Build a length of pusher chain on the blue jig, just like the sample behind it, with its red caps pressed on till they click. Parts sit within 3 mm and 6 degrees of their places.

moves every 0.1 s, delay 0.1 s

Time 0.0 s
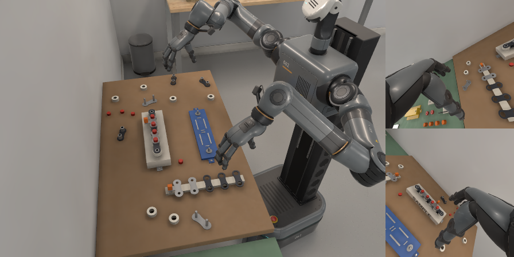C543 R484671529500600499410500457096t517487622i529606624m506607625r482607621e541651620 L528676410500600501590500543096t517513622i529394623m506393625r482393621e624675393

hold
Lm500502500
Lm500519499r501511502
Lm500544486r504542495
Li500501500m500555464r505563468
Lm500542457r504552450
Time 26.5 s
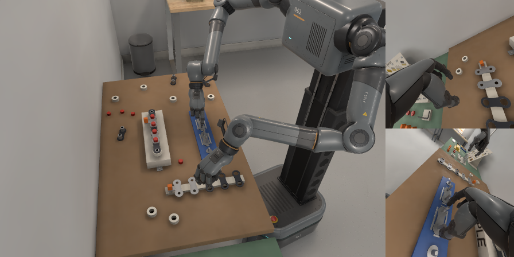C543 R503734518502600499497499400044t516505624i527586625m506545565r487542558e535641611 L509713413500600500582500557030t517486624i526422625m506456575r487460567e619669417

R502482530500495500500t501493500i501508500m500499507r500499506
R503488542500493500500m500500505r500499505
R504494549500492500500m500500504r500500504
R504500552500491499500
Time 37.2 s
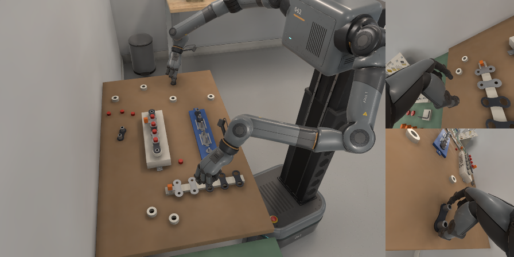C543 R467744611474596501484496401044t517505624i527587625m506544575r487540567e546643621 L509713413500600500582500557030t517486624i526422625m506456575r487460567e619669417

R502489494t501516500i499484499m500500497
R505481487t501515499m500500497r500500497
R511480471500498500500t501515499i499485498m500500497r500500497
R517485456500497500500t502516499m500500497r500500497e504473511
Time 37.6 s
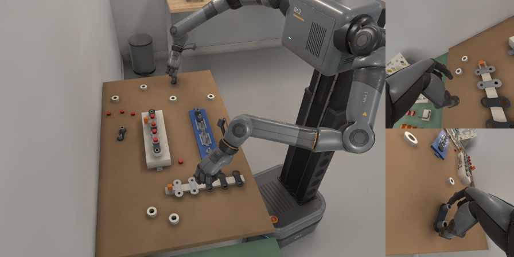C543 R467740608474596501484497401041t516507624i527585625m506544572r487540564e548638624 L509713413500600500582500557030t517486624i526422625m506456575r487460567e619669417

R519488450500497500500m500500497r500500497e501474507
R519489449500497500500i499486499m500500497r500500497e497479503
R519490448499497500500e495481500
R519490449499497500500m500500497r500501497
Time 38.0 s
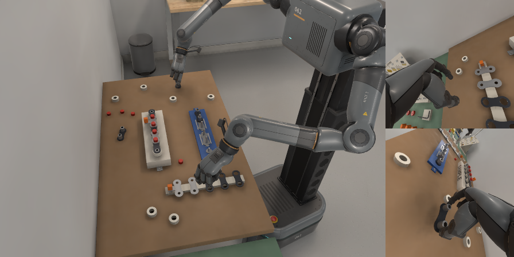C543 R475734588474596500489497401040t516507624i527584625m506544568r487540560e549627628 L509713413500600500582500557030t517486624i526422625m506456575r487460567e619668417

R519490449500497500500
R518490450500497500500
R515491457t502515499i499485499m500501498r500501499
R513493464500498500500
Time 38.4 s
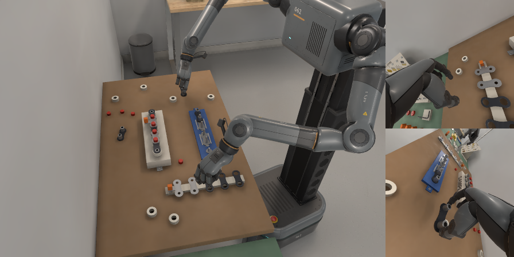C543 R483730566474596499493497400040t516507624i527585625m506544565r487541557e545620626 L509713413500600500582500557030t517486624i526422625m506456575r487460567e619668417

R512494468
R511494471499498500500
R511494473
R511495474500499500500
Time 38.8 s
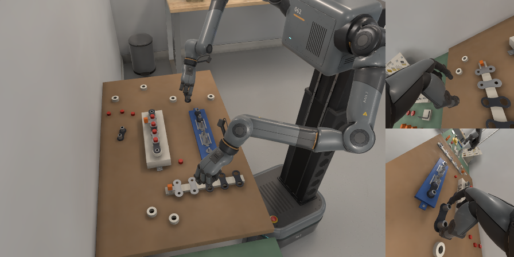C543 R488727551474597498496497400041t516507624i527585625m506545564r487542557e541618623 L509713413500600500582500557030t517486624i526422625m506456575r487460567e619668417

R511495475500498500500
R511495469
R515495457499498500500
R519497449499497500500
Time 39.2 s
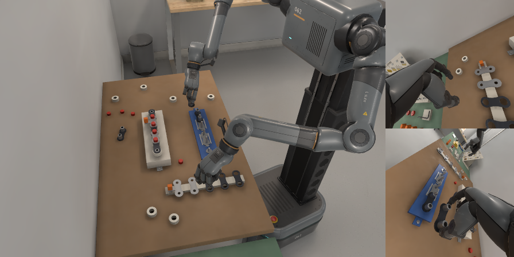C543 R492725539475597498498497400041t516507624i527585625m506545564r487542557e543625624 L509713413500600500582500557030t517486624i526422625m506456575r487460567e619668417

R519500448500497501500
R519503451500497501500
R517505456
R513504464500498500500
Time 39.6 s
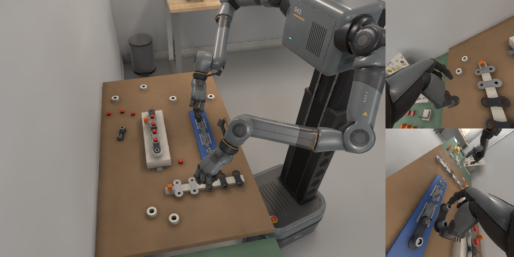C543 R500725517474597496503497400041t516507624i527585625m506545564r487542557e542641618 L509713413500600500582500557030t517486624i526422625m506456575r487460567e619668417

R510503475t503515500r500501500
R506502486
R503501495
hold
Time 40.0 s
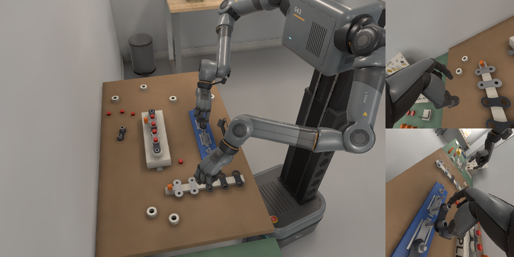C543 R504727505474597496504497400041t516507624i527585625m506545564r486543556e540650611 L509713413500600500582500557030t517486624i526422625m506456575r487460567e619668417

hold
hold
R501503501500500499500
R503506501500500497500
